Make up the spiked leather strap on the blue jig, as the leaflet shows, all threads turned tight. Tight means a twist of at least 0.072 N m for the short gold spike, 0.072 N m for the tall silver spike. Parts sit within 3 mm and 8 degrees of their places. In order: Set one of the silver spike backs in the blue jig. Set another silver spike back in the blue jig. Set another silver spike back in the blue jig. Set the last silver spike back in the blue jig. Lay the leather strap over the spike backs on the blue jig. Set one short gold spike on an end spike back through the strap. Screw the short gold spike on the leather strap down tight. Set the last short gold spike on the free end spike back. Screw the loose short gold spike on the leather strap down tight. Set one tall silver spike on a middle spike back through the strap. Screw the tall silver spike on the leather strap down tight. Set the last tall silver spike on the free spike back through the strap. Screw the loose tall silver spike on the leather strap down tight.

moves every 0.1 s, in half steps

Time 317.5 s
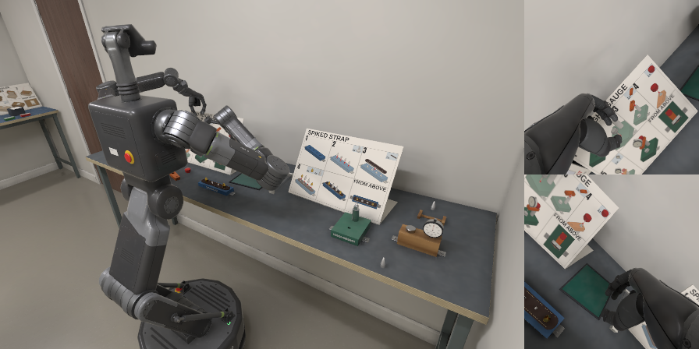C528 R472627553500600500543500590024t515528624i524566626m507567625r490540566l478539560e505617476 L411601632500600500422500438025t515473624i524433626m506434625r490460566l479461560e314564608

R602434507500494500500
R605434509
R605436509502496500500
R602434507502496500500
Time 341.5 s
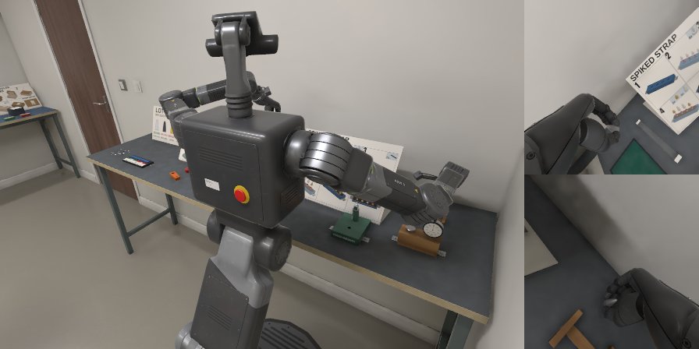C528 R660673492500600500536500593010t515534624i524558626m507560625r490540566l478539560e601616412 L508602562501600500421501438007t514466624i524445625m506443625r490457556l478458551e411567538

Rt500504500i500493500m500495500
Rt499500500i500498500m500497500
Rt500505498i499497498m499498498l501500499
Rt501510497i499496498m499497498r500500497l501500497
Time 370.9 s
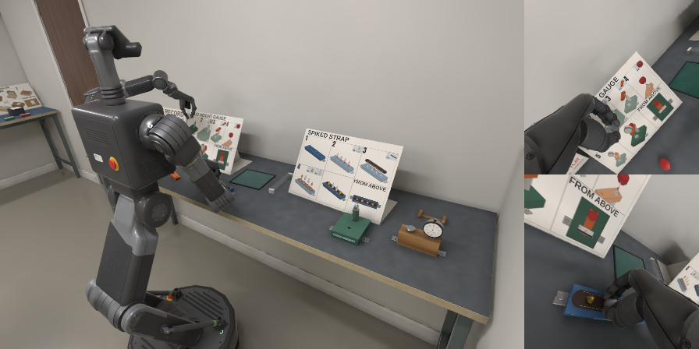C528 R430666562500600500581500559010t515533624i524557625m506558626r490542556l478542551e452645485 L402602621501600500422501437007t515466625i524446625m506443625r490457556l478458551e305568596

R502484498500484500500t500497500i500503500m500503500
R502482498500474500500t500495500i500508500m500506500r500500503l501498502
R502484498500462500500t500497500r500499503l500499503
R500490498500434500500r500498507l501498506
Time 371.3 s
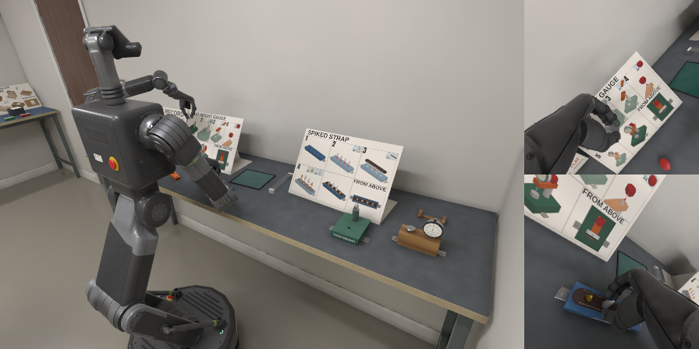C528 R430664562500600500570500571020t514529624i524564625m506564626r490542558l478541553e457644484 L402602621501600500422501437007t515466625i524446625m506443625r490457556l478458551e305568596

R500496498500406500500r500499505l500500504e592468461
R501498496500390500500r500500504l500500502
R503498495502386502500r500500502l500500502
R501498496500386502500r500500502
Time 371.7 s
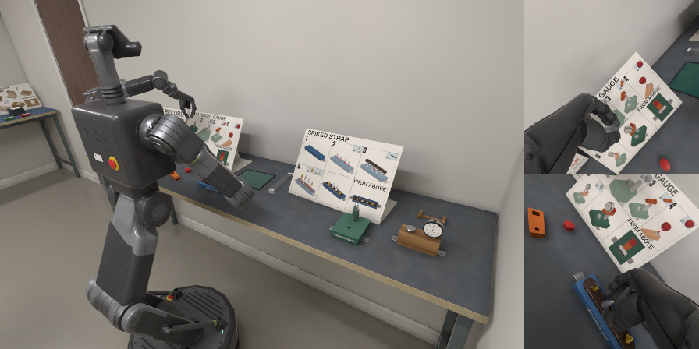C528 R430664562501600500510500599022t514528624i524566625m506565626r490540564l478540557e475636477 L402601621501600500422501437007t515466625i524446625m506443625r490457556l478458551e305567596

R499498496500386502500r500500502
R500496498500386502500l500500501
R502496498500388502500r500500501
R504496499500386502500
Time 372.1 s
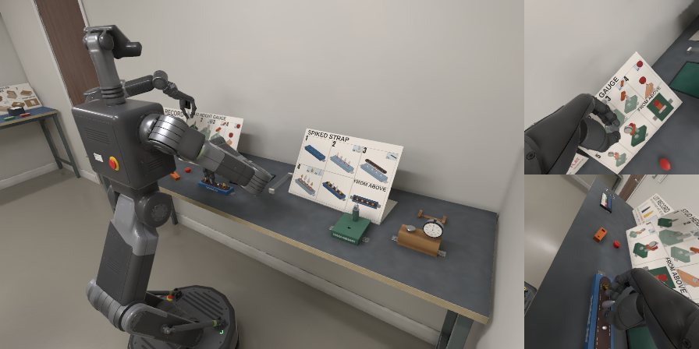C528 R430664561501600500439501579022t514528624i524566625m506565626r490540566l478540559e489623479 L402602621501600500422501437007t515466625i524446625m506443625r490457556l478458551e305567596

R504498499500386502500l501499501
R502496500501386504500 Lt500491497
R500496498500386502500
R500496498500384502500
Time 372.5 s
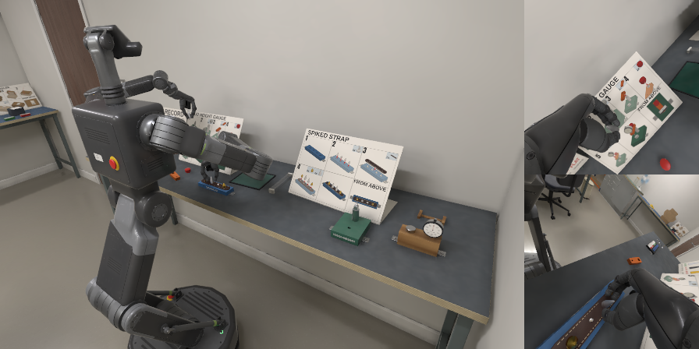C528 R431664562501600501401500515022t514528624i524566625m506565626r490540566l479539560e489615492 L402602621501600500422501437006t514466624i524446625m506443625r490457556l478458551e305567596

R500498498498384500500
R500498498498384500500
R500498498500386498500
R502498498500386498500
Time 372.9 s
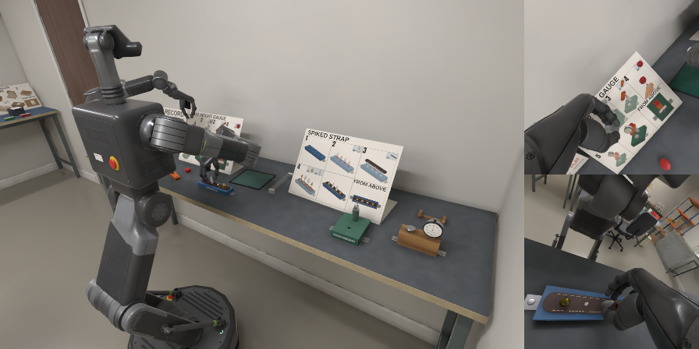C528 R430664562499600501418500442022t514528624i524566625m506565626r490540566l479539560e479610509 L402602622501600500422501437006t514466624i524446625m506443625r490457556l478458551e305567596

R502496498500386498500e442450580
R502496498500386498500
R502496498500386498500
R500498498500384498500
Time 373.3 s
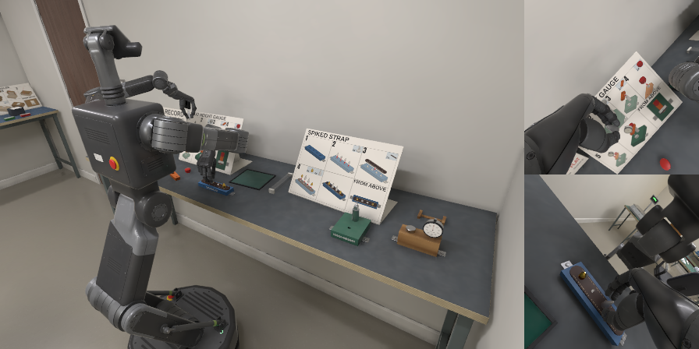C528 R431664562499600501481500402022t514528624i524566625m506565626r490540566l479539560e468602522 L402602621501600500422501437006t514466624i524446625m506443625r490457556l478458551e305567596

R500498498500390498500
R500502498500414498500
R502504498500442498500
R502510498500462498500
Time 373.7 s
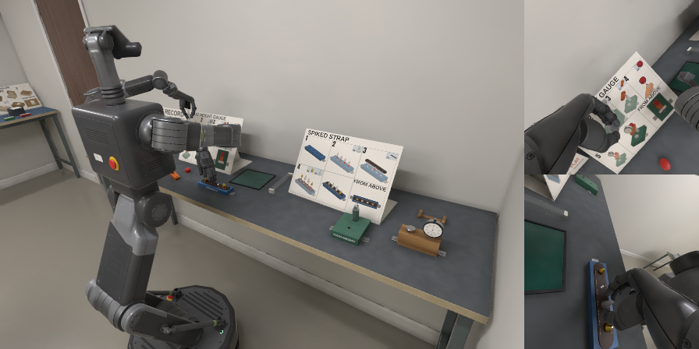C528 R431664562500600500539500408022t514528624i524566625m506565626r490540566l479539560e463599526 L402602621501600500422501437006t514466624i524446625m506443625r490457556l478458551e305567596

R500512498500474500500
R500510498500486500500
hold
Lt502491498
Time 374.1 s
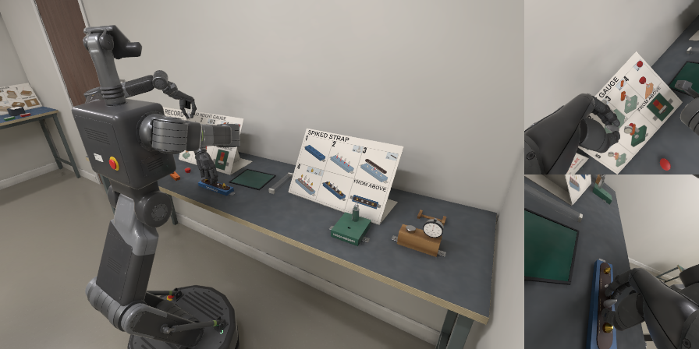C528 R431666562500600500550500414022t514528624i524566625m506565626r490540566l479539560e462599526 L402602621501600500422501437006t514466624i524446625m506443625r490457556l478458551e305567596

R501498496502500500500
hold
hold
R500498498
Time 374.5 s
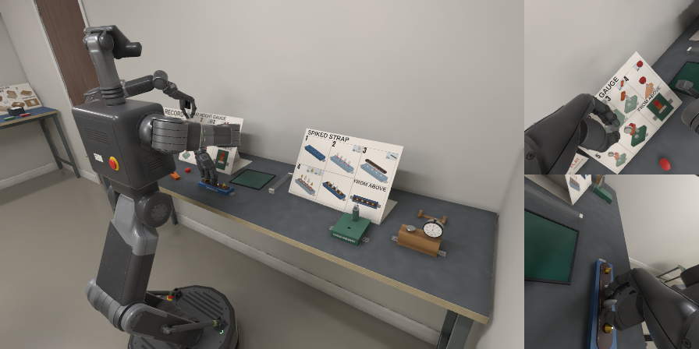C528 R431666562500600500551500414022t514528624i524566625m506565626r490540566l479539560e462599526 L402602621501600500422501437006t514466625i524446625m506443625r490457556l478458551e305567596

Rt501505500i500495500m500494500
hold
Ri500494500m500494499
Rt500504500i500494500m500494499
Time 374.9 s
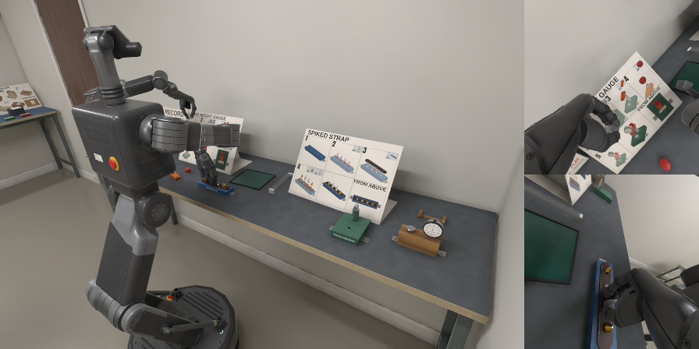C528 R430666562500600500550500414012t515533624i524560626m506559625r490540566l479539560e462599526 L402602621501600500422501437006t514466625i524446625m506443625r490457556l478458551e305567596

Rt500504500i500494500m500495500
Rt500499500i499494500m499500500
Rt500501499i499498499m500499499
Rt500507498i499498499m500497498r500500499l500500499
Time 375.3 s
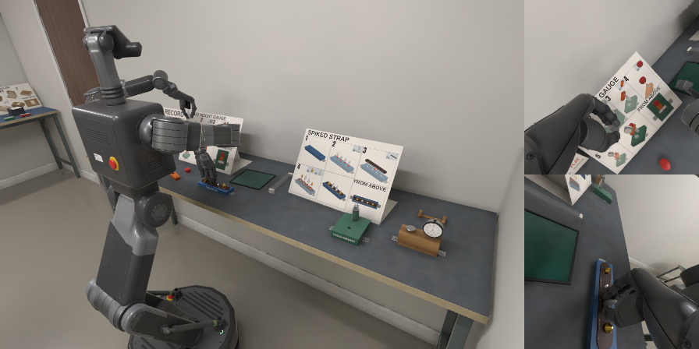C528 R431666562500600500550500414009t515533624i524556626m506558625r490540566l479539560e462599526 L402602621501600500422501437006t514466625i524446625m506443625r490457556l478458551e305567596

Rt501510498i499498499m500496499r500500497l500500497
Rt501508498
R501498496500508500500i499496498m500496498r500500497l501500497
R501498496500520500500r500500497l501501498
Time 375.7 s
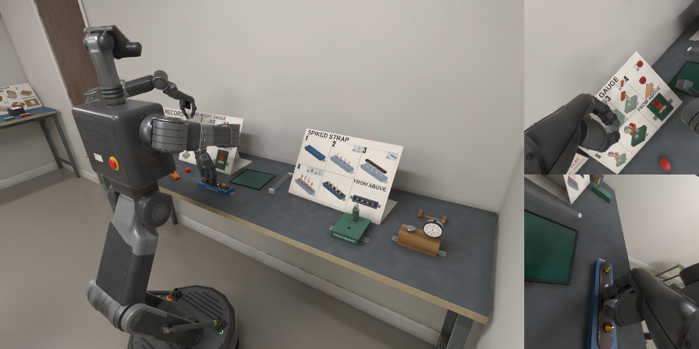C528 R431666562500600500548500412008t515534624i524556625m506557625r490540562l479539556e462599526 L402602621501600500422501437006t514466625i524446625m506443625r490457556l478458551e305567596

R502500498500540500500l501501498e501506496
R502500498500560500500i500497499r500500497l500500498
R501500496500584502500
R501500496500602502500r500501498l500501498e532510479
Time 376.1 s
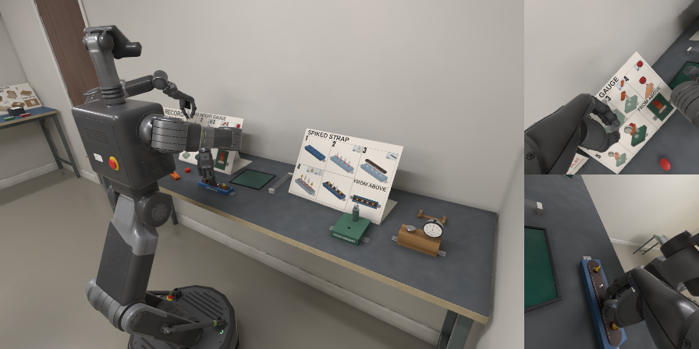C528 R430666562500600500505500400007t515534624i524556625m507557625r490540559l479539554e464602524 L402602621501600500422501437006t514466625i524446625m506443625r490457556l478458551e305567596

R501500496500614502500t501508498m499496499r500501498
R502498498500618500500t501510497i499497499e558512457
R499500496500620500500t501511497i499496499m499495498r499501498l500501499
R499500496500620502500t501510497l500501499
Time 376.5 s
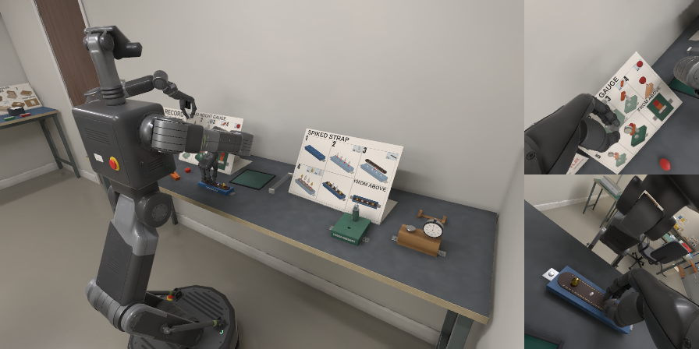C528 R431667562501600500433500426006t515535624i524556625m506557625r490541557l479541552e474604517 L402602621501600500422501437006t514466625i524446625m506443625r490457556l478458551e305568596

R499500496500620502500l500501499
R499500496502620502500r500501499
R499500496502620500500
R499498496502620502500
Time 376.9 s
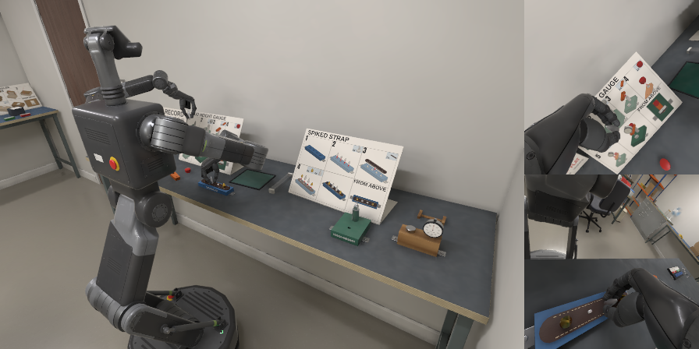C528 R431667562501600500400501497006t515535624i524555625m506557625r490542556l478542551e487611500 L402602621501600500422501437006t514466625i524446625m506443625r490457556l478458551e305568596

R499498496502618502500
R497498497502616502500e516542413
R495498497502614502500e484574416
R498500498502614502500e461586427
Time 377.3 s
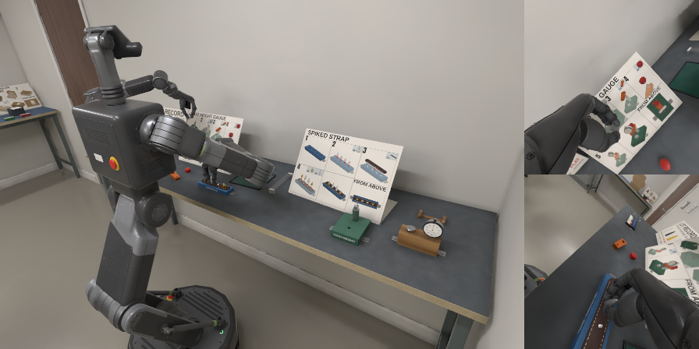C528 R430667562500600499427500568006t515535624i524555625m506557625r490542556l478542551e491619483 L402602621501600500422501437006t514466625i524446625m506443625r490457556l478458551e305567596

R500500498502614500500 Lt502491497m500503499
R498498498502616498500
R498498498502618498500
R498498500502620500500
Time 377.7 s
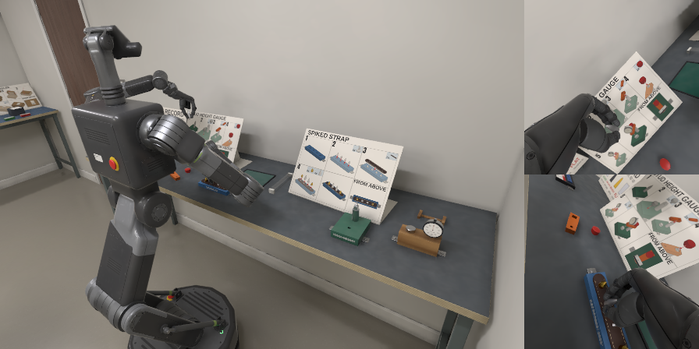C528 R430667562500600499495501600006t515535624i524555625m506557625r490542556l478542551e480633475 L402602621501600500422501437006t514466624i524446625m506443625r490457556l478458551e305568596

R500498500502622500500
R500498500502620498500e392550540
R500498498499612496500
R500498498499594496500
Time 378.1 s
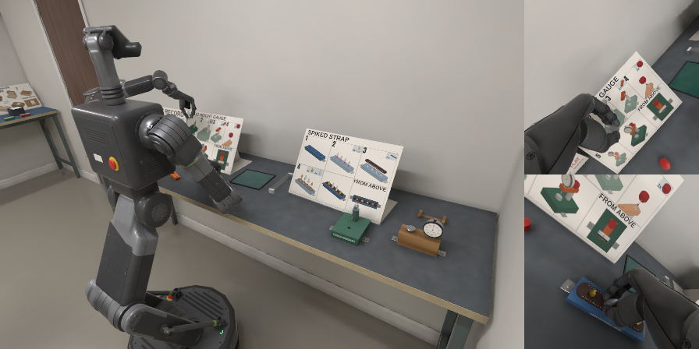C528 R430667562499600500566500575006t515535624i524555625m506557625r490542556l478542551e460644481 L401602621501600500422501437006t514466624i524446625m506443625r490457556l478458551e305568596

R502498498500568498500e434510535
R502498498500536498500
hold
hold
